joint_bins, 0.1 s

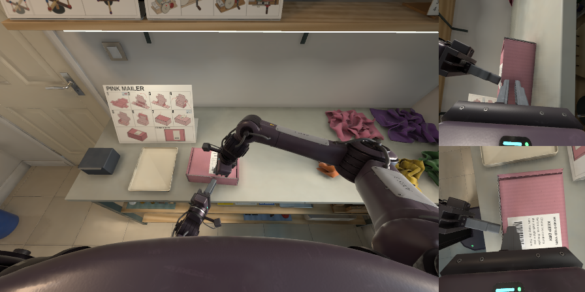R joints 61 27 -81 95 -67 -18 62, 435 14 942, 3 33 -94, 100 -8 0, 0. L joints -16 29 -56 99 36 9 -71, 392 26 908, 90 -40 -16, -17 1 -99, 12. Torso joints 860. Base. Head 0 54. Camera 127 0 1560, 58 0 -82, 0 -100 0

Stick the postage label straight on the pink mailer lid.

132 132 133 136 120 131 134 19 123 135 128 137 130 128 128 65 128 128 128 128 128 128
